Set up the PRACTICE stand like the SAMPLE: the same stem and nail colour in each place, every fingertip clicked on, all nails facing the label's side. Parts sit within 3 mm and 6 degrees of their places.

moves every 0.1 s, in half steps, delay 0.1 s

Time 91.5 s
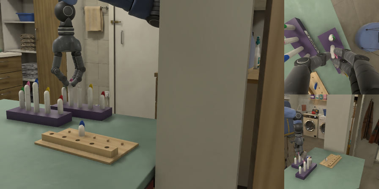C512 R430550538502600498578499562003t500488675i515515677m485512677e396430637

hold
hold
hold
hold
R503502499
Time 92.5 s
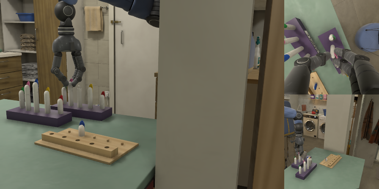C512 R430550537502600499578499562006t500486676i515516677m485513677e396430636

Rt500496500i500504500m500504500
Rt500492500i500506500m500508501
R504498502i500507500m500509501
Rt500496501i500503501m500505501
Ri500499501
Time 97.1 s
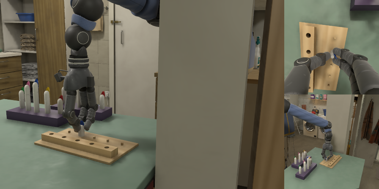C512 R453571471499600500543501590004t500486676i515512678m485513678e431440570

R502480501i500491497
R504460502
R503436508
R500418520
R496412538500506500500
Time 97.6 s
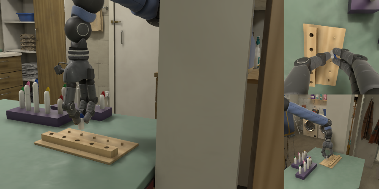C512 R453563472499600499543501590004t500486676i515512678m485513678e431436572

R491418556500514500500t500512495m500491496e473454552
R486432571501518498500t500514494i500489496m500489496e463462564
R485444584501518498500t500515493i500488495m500488495e456470574
R482460593500518500500t500516493i500487495m500487495
R483468598500520500500
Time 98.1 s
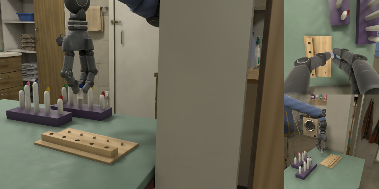C512 R450543488499600498553502585003t500487676i515512678m485513678e422423590

R482476600501520498500
R482484600501520498500
R482490600500520500500e455504585
R482496600500520500500e462500586
R482498593501518498500t500513494i500489495m500489495e464508580
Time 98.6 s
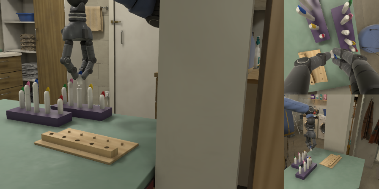C512 R444538515499600496568504573003t500487676i515511678m485513678e407421615

R487502580503514499500t500515493i500488495m500488495e469514570
R492512549502510501500
R499518522t500513494i500490495m500489495
R502512505t500512495i500491496m500490496
R502502501t500510496i500492497m500491497
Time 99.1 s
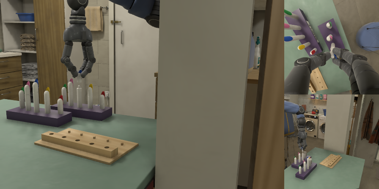C512 R440539532499600496576504565003t500487676i515511678m485513678e401423631

hold
Rm500491496
R502498501
R502502501501502498500
R499508502
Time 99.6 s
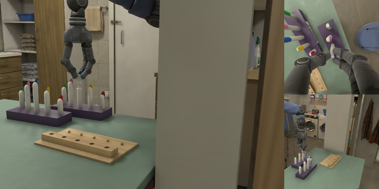C512 R440541533499600497576503565003t500486676i515512678m485513678e401423631

R499512502501502498500
R504516502
R504518502
R504520502t500512495i500491496
R504522502t500513494i500490496m500489496
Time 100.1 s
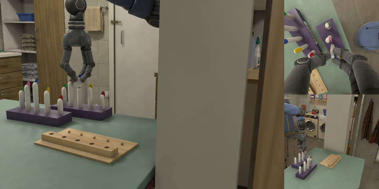C512 R440544533500600497577502563003t500487676i515512678m485513677e400426630

R502526501t500515493i500488495
Rt500516493m500488495
Ri500488495
R503508504
R503500504
R504492502e502494501
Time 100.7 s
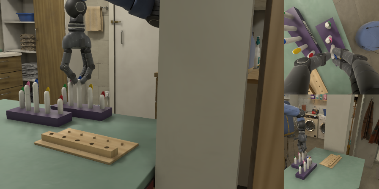C512 R439546533500600497577502563002t500487675i515511677m485513677e399427630

R505488503
R505488503t500513494i500489495m500489496
Rt500510496i500491497m500491497
hold
hold
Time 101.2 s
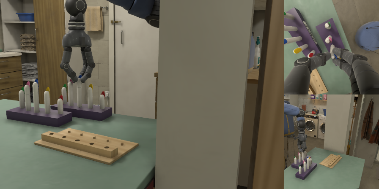C512 R440545533500600497577502563003t500487676i515511678m485514677e400425630

R503502499503500499500
R501508498t500508497i500493497m500493498
R502506501501500498500t500503499i500498499m500498499
R502502501t500499500i500501500m500501500
Rt500498500i500502500m500502500
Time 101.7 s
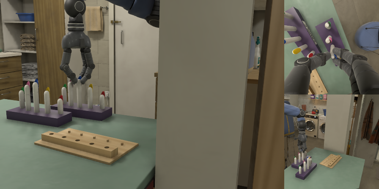C512 R439546533501600498577500564003t500487676i515512678m485514678e400426630

Rt500497500i500503500m500503500
Rt500496500i500505500m500505500
R504500502t500492500i500510500m500509500
Rt500494500i500511500m500509501
Ri500509500m500508501
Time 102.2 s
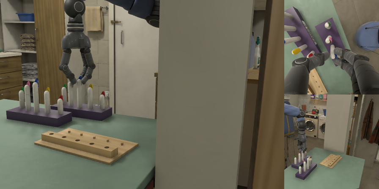C512 R439546533501600498577500564014t500481676i515517678m485518677e400427630

Ri500503501m500502501
Ri500499500m500498500
Ri500497500
Rt500499501
hold
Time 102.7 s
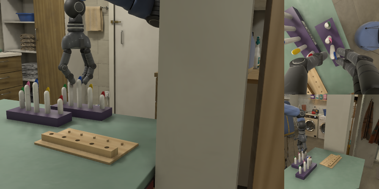C512 R439546533501600498577500563023t500478676i515523678m485523678e399427630

Rm500499500
R502492501t500494500i500505500m500505500
R502476501t500486500i500514500m500513500
R504454502t500479500i500522500m500521500
R509430504t500482500i500519500m500519500e511464514
R516412508m500512500
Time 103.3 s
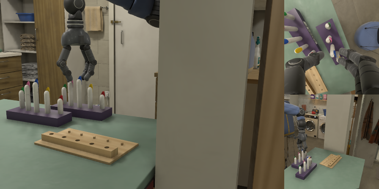C512 R439541533501600498577500563047t500464677i515534678m485534678e400424631

R529408518
R537416529e514458527
R540430532e525440527
R541444530e525444523
R533460524
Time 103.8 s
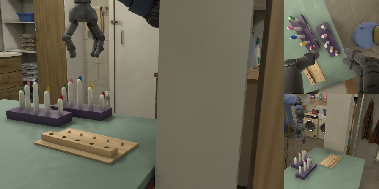C512 R446519538501600498577501563069t500453677i515545678m485545678e405410638

R522476515
R512490508
R505496503
hold
hold
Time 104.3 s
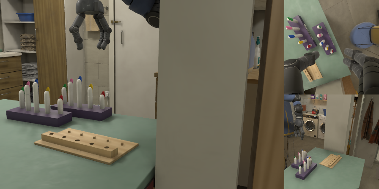C512 R451514542501600498577500563070t500453677i515545678m485545678e407405641

hold
hold
hold
hold
hold
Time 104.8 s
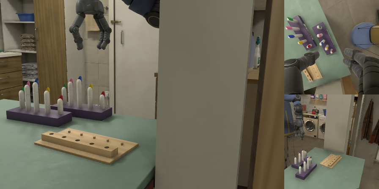C512 R451514542501600498577500563070t500453677i515545678m485545678e407405641

hold
hold
hold
hold
hold
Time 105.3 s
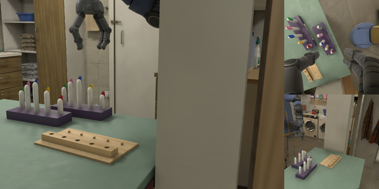C512 R451514542501600498577500563070t500453677i515545678m485545678e407405641

done
